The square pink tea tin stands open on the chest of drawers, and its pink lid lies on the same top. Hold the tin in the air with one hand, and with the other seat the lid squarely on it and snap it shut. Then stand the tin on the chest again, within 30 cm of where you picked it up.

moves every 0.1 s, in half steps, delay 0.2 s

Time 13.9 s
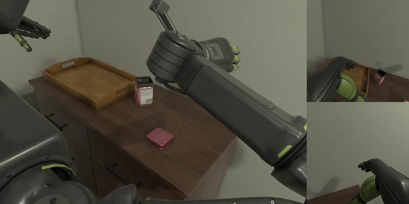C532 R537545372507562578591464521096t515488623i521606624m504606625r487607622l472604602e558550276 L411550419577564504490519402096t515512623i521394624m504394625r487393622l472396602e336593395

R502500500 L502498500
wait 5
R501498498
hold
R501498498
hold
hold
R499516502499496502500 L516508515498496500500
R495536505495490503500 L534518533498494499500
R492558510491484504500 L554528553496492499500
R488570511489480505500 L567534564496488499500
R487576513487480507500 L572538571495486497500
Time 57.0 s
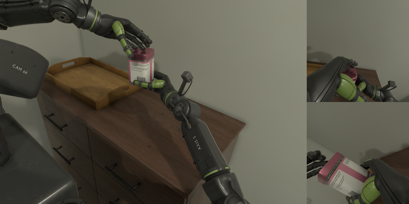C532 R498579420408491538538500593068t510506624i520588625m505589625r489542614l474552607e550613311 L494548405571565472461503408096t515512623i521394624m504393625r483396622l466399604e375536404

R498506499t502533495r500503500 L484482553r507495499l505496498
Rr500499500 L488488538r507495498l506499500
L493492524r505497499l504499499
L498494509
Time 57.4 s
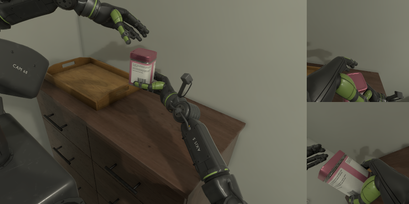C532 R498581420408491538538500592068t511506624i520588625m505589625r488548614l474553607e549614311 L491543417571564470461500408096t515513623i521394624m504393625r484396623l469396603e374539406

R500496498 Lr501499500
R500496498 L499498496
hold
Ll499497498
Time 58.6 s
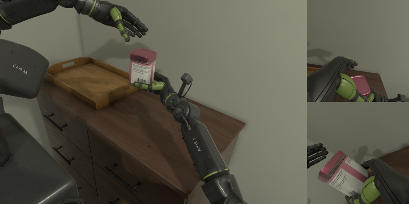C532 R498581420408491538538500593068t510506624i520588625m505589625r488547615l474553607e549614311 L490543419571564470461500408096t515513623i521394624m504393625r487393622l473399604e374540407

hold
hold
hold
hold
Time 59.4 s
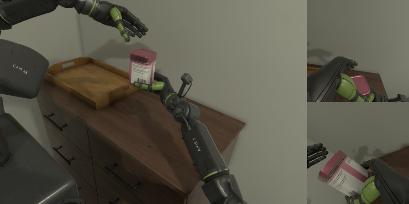C532 R498581420408491538538500593068t510506624i520588625m505589625r488547615l474553607e549614311 L490543419571564470461500408096t515513623i521394624m504393625r487393622l473399604e374540407

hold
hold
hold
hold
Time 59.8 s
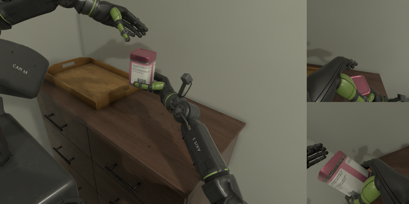C532 R498581420408491538538500593068t510506624i520588625m505589625r488547615l474553607e549614311 L490543419571564470461500408096t515513623i521394624m504393625r487393622l473399604e374540407

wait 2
L498516500499498502500t500498501i500502501m500502500r500502500l499498499e500510508
L497536505499498504500
L496558511497498507500m500502500
L498572511497498507500
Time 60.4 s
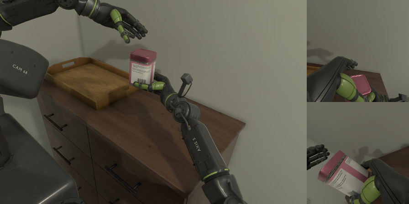C532 R498581420408491538538500593068t510506624i520588625m505589625r488547615l474553607e549614311 L490545419570565470462499408096t515512623i521395624m504394625r487395622l473399604e374541408

L507580503497498505500
L513576495
L516564490498498499500
L516550488
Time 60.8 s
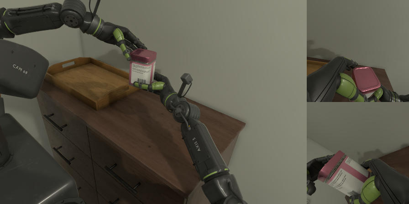C532 R497581420408491538538501593068t510506624i520588625m505589625r488547615l474553607e549614311 L490561421568567470463496407096t515510623i521396625m504395625r487395622l472398604e373544410

L512534489500500498500
L508520492e506508509
Rr501498500 L505508495
Rr501497500 L501502496
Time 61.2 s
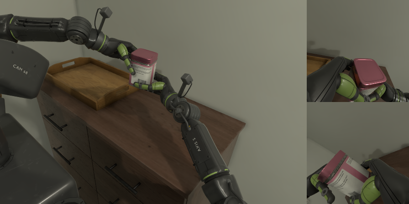C532 R498581420408491538538500592068t509506624i521588625m505589625r488547615l474553607e549614311 L493571420569565470464495407096t515510624i521396625m504395625r487395622l472398604e374545411

Rr501496499
Rr501495498
Rt504533495
Rr500496497
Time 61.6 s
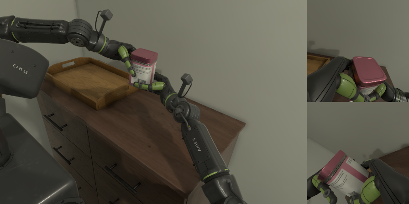C532 R498581420408491538538500593068t510505624i521588625m505588625r489546615l474553607e549614311 L494572420569565470464495407096t515510624i521396625m504395625r487395622l472398604e374546412

hold
hold
Li501501500
Rr500505502
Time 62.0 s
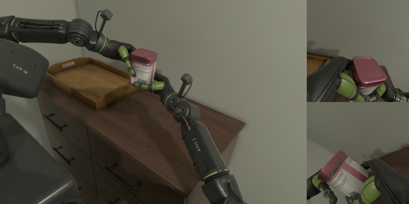C532 R498581420408491538538500592068t510505624i521588625m505588625r489543614l474553607e549614311 L494572420569565470464495407096t515510624i521396625m504395625r487395622l472398604e374546412

Rr500507503
Rr500509503
Rr500507502
Rr500503501 Li500499500
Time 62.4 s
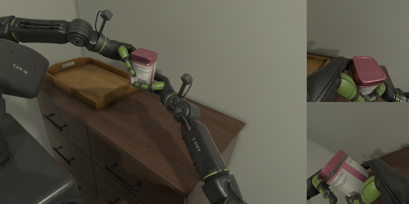C532 R498581420408491538538500592068t510506624i521588625m505588625r489547615l474553607e549614311 L494572420569565470464495407096t515510624i522397625m504395625r487395622l472398604e374546412

Rr500497500
hold
hold
Li499501500
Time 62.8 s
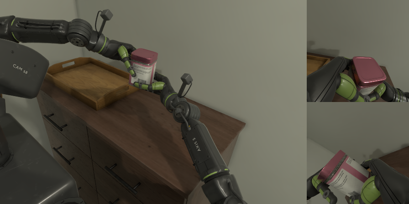C532 R498581420408491538538500592068t510505624i521588625m505588625r489550616l474553607e549614311 L494572420569565470464495407096t515510624i522396625m504395625r487395622l472398604e374546412

hold
hold
hold
hold
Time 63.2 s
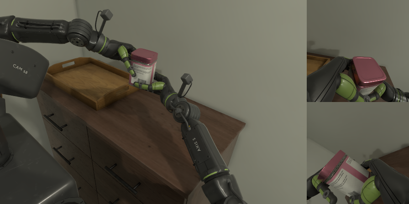C532 R498581420408491538538500592068t510505624i521588625m505588625r489549617l474553607e549614311 L494572420569565470464495407096t515510624i521397625m504395625r487395622l472398604e374546412

Li500502500
Li501503501
Li501504501
Li501503501
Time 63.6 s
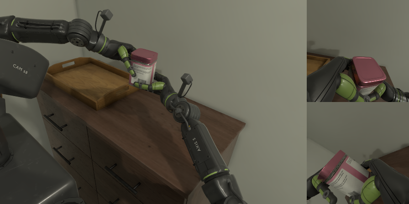C532 R498581420408491538538500592068t510505624i521588625m505588625r489549617l474553607e549614311 L494572420569565470464495407096t515510624i520398625m504395625r487395622l472398604e374546412

Li500505501
Li500505501
Lt500498500i500503501m500501500r500501500l500501501
Lt500492501i500504500m500505500r500505500l500504502
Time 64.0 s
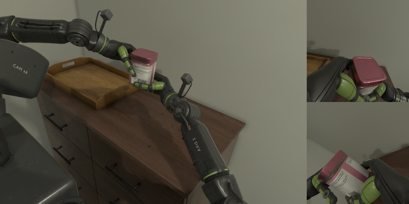C532 R498581420408491538538500593068t510505624i521588625m505588625r489549617l474553607e549614311 L494572420569565470464495407096t515510624i521402626m504395625r487395622l472398604e374546412

Li500501499
Lt500493500i500495499m500505500r500504500l500502501
Lt500495500m500505500r500505500l500501501
Lt500496500m500505500
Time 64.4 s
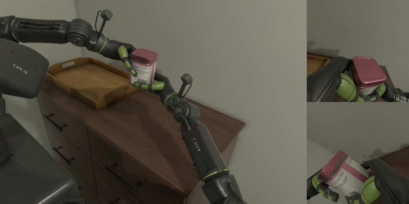C532 R498581420408491538538500593068t510505624i521588625m505588625r489549617l474553607e549614311 L494572420569565470464495407085t515503624i521406626m504400625r487400622l472402605e374546412

Lt500494500m500505500r500505500l500503501
Lm500505500r500505500l500505502
Lt500495500m500505500r500505500l500505502
Lt500495500m500505500r500505500l499506501
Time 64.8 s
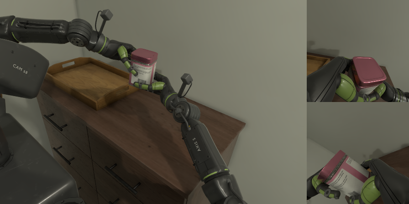C532 R498581420408491538538500593068t510505624i521588625m505588625r489549617l474553607e549614311 L494572420569565470464495407079t515497624i521399626m504406625r488405622l473406607e374546412

Lt500495500m499500500r500505500l499505501
Lt500499500i500501500r500500499l499497499
Lt501485500i500508502m500504500r500502500
Lt501472497i500515502m500509499r500503500
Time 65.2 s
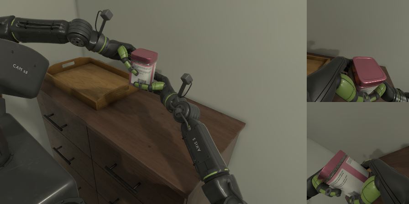C532 R498581420408491538538500593068t510505624i521588625m505588625r489549617l474553607e549614311 L494572420569565470464496407075t515494624i521400626m504407625r487409622l473416611e374546412

Lt502464494i500519502m500511499r500505501
Lm500511499
Lt502464493i500514500m500512499l500499500
hold
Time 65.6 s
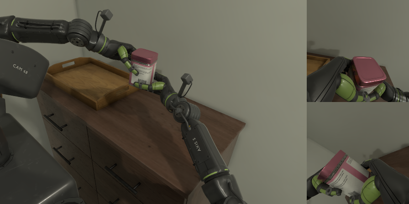C532 R498581420408491538538500593068t510505624i521588625m505588625r489549617l474553607e549614311 L494572420569565469463495407068t515491625i521408627m504408625r487409622l472410609e374546412

Lt502463492i500515500m500513499l500501500
Li500516500m500514499l500502501
hold
hold
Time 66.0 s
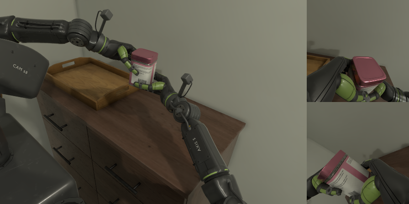C532 R498581420408491538538500593068t510506624i521588625m505588625r489549617l474553607e549614311 L494572419569565469463495407067t515491625i521408626m504408625r487409622l473410609e374546412

Lt502462491m501515499l500501500
hold
hold
hold
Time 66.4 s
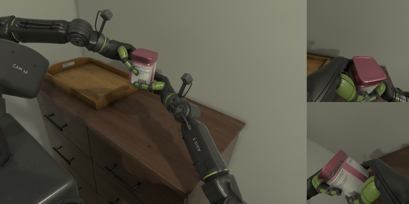C532 R498581420408491538538501593068t510506624i521588625m505588625r489549617l474553607e549614311 L494572420569565469463495407067t516491625i521408626m504408625r487409622l473412609e374546412

Li499517499m500516498l500501500
hold
hold
hold
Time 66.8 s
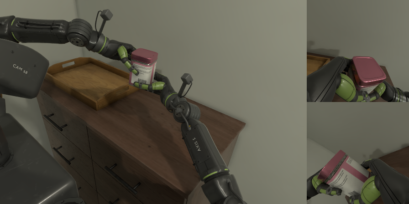C532 R498581420408491538538501593068t510506624i520588625m505588625r489549617l474553607e549614311 L494572420569565469463495407067t516491624i521408626m504408625r487409622l473412609e374546412

Lt502461491i500518500m500517499l500501500
hold
hold
hold
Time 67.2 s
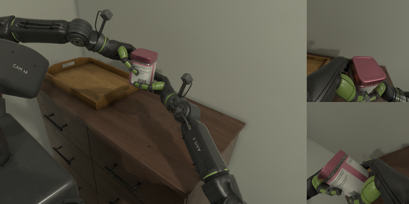C532 R498581420408491538538501593068t510506624i520588625m505588625r489549617l474553607e549614311 L494572420569565469463495407067t516491624i520408626m504408625r487409622l473413609e374546412

hold
hold
hold
hold
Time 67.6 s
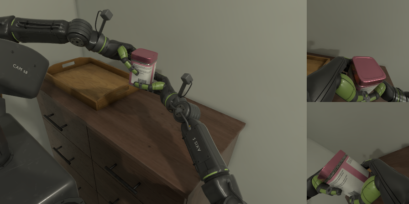C532 R498581420408491538538501593068t510506624i520588625m505588625r489549617l474553607e549614311 L494572420569566469463495407067t516491624i520408626m503408625r487409622l473414609e374546412

hold
hold
hold
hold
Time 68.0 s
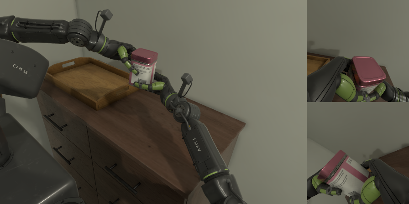C532 R498581420408491538538501593068t510506624i520588625m505588625r489549617l474553607e549614311 L494572420569565469463495407067t516491624i520408626m503408625r487409622l473414609e374546412

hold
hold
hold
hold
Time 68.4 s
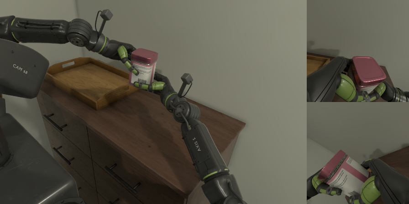C532 R498581420408491538538501593068t510506624i520588625m505588625r489549617l474553607e549614311 L494572420569565469463495407067t516491624i520408626m503408625r487409622l473414609e374546412

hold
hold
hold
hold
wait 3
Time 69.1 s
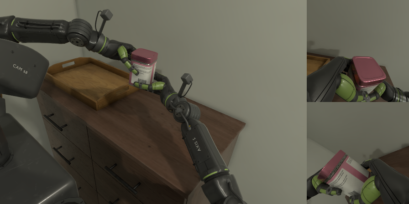C532 R498581420408491538538501593068t510506624i520588625m505588625r489549617l474553607e549614311 L494572420569565469463495407067t516491624i520408626m503408625r487409622l473414609e374546412

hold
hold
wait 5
R499500496t504519499i500494500m499500500r499509502l498510503
R499502496t507487501i501513500m499513500r499562502l498542500
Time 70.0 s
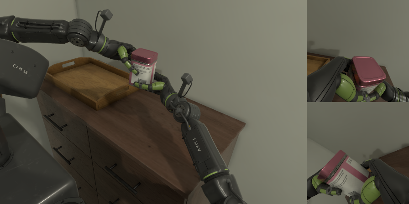C532 R498581420408491538538501593068t510506624i520588625m505588625r489549617l474553607e549614311 L494572420569565469463495407067t516491624i520408626m503408625r487409622l473414609e374546412

R500504498t507479498i501521497m498519499r497574497l497544498
Rt507476496i501519496m499520498r501552496l500532495
R500502498t501488497i500508498m500509500r501511498l502513494
Rt499499500i500500501m501500501r501492504l501508496
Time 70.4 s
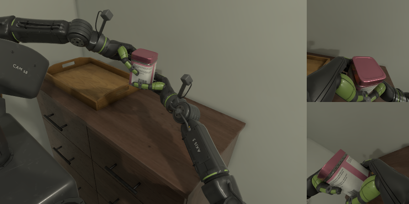C532 R497581420408491538538500593096t516492624i521604624m504603625r486611620l471593608e549614311 L494572420569566470463495407067t516491624i520408626m503408625r487409622l473414609e374546412

Rt498503501r500491504l500507496
R503498497i500498501l500504498
R520498489i500498501m500499500l500501499
R541500480 L500496498
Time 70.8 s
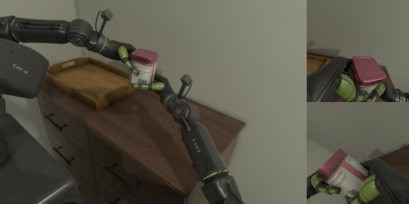C532 R497582420408491538538500593096t516487623i521607624m504607626r488608621l472603603e549614311 L494572420569566470464495407067t516491624i520408626m503408625r487409622l473414609e374546412

R565500470500500498500
R576494464499502494500
R565482462493506487500
R543472463487510478500 L499500496
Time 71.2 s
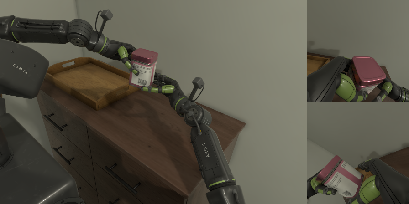C532 R508582415408493538538501592096t516487623i521606624m504606625r488607622l473601604e550617307 L494572420569566470464495407067t516491624i520408626m503408625r487409622l473414609e374546412

R527464465485512473500e533416457 L497516497500500498500
R517464469485514473500e526416461 L497538497499500496500
R516464472485514473500e517422469 L500564498499500494500
R516464474485512473500 L500582498498500492500
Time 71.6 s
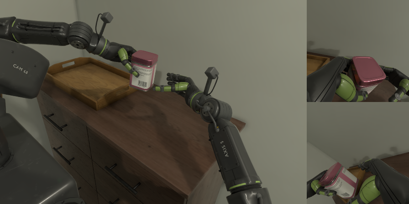C532 R517577408411511545546502589096t516487623i521605624m504606625r488607622l473601604e556606298 L494575419570565470464496407067t516491624i520408626m503408625r487409622l473414609e374547413

R516462472485512473500 L499590496498500492500
R512464473486514475500 L499590494498500492500
R512468474489512478500 L499590494498500492500
R510474479489508480500 L499588496500500492500
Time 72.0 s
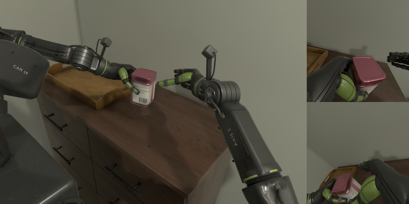C532 R520570402420533551554502584096t516487623i521605624m504606625r488607622l473601604e559591292 L494593419573561468463496407067t516491624i520408626m503408625r487409622l473414609e374553416

R507480486492506485500 L500570498501500494500
R504484491496504491500 L500548498501500494500e505532513
L499524496e503512505
R499496496500502498500 L499506496500500500500e502502501
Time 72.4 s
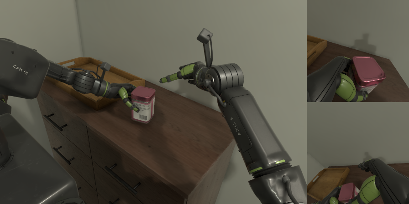C532 R523566399428546553560501580096t516487623i521605624m504606625r488607622l473601604e559582290 L494611418576557468463497407067t516491624i520408626m503408625r487409622l473414609e375566423

hold
hold
hold
hold
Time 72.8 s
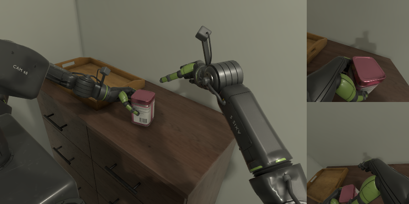C532 R523565399430547553561500580096t516487623i521605624m504606625r488607622l473601604e558581289 L494613418576556468463497407067t516491624i520408626m503408625r487409622l473414609e376567423

L498496500
R498498499
L498496500
hold
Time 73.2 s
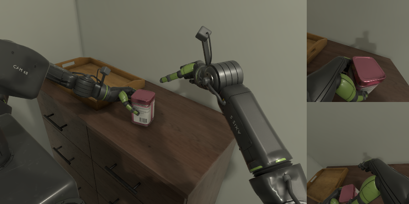C532 R523565399430547553561500580096t516487623i521605624m504606625r488607622l472602604e558581289 L494613418576556468463497407067t516491624i520408626m503408625r487409622l473414609e376567423

hold
hold
hold
hold
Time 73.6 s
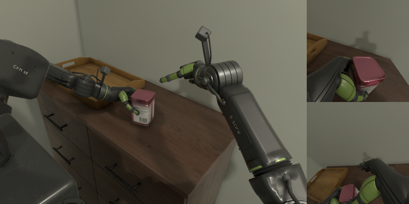C532 R523565399430547553561500580096t516487623i521605624m504606625r488607622l472602604e558581290 L494613418576556468463497407067t516491624i520408626m503408625r487409622l473414609e376567423

hold
hold
hold
hold
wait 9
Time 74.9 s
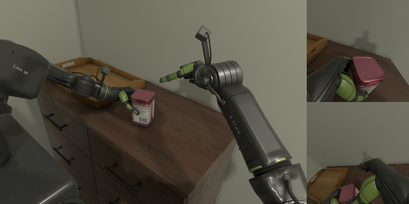C532 R523565399430547553561500580096t516487623i521605624m504606625r488607622l472603603e558581290 L494613418576556468463497407067t516491624i520408626m503408625r487409622l473414609e376567423

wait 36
L500498498502500500500
L499502496505500503500
L499504494505500503500
L499504496504500501500
L500506498
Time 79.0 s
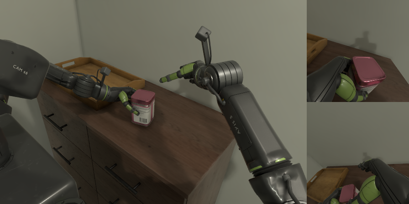C532 R523565399430547553561500580096t516487623i521605624m504606625r488607622l472603603e558581290 L494613418576557469463498407067t516491624i520408626m503408625r487409622l473414609e376567423

L500508498
L500508498
L498508499
L500498498
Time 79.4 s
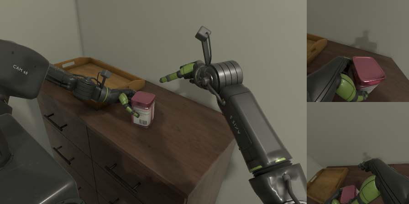C532 R523565399430547553561500580096t516487623i521605624m504606625r488607622l472603603e558581290 L494615418575558470463500407067t516491624i520408626m503408625r487409622l473414609e377568424

hold
hold
hold
hold
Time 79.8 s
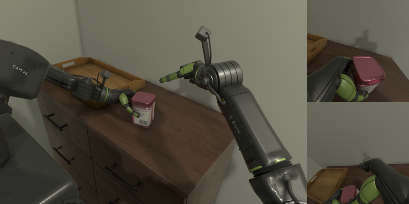C532 R523565399430547553561500580096t516487623i521605624m504606625r488607622l472603603e558581290 L495615418575558470463500407067t518491625i520408626m503408625r487409622l473414609e377568424

hold
hold
hold
hold
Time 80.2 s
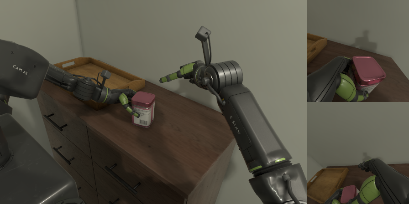C532 R523565399430547553561500580096t516487623i521605624m504606625r488607622l472603603e558581290 L494615418575558470463500407067t518491625i520408626m503408625r487409622l473414609e377568424

hold
hold
hold
hold
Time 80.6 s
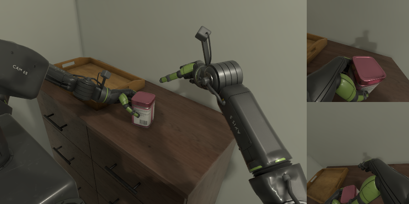C532 R523565399430547553561500580096t516487623i521605624m504606625r488607622l472603603e558581290 L494615418575558470463500407067t518491625i520408626m503408625r487409622l473414609e377568424

hold
hold
hold
hold
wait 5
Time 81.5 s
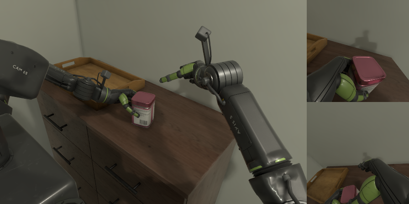C532 R523565399430547553561500580096t516487623i521605624m504606625r488607622l472603603e558581290 L494615418575558470463500407067t518491625i520408626m503408625r487409622l473414609e377568424

hold
Lt500462492m501515499
Lt500467494i500514501m501513499r501502500l500498499
Lt498490502i500502502m501501501r501494501l500491498
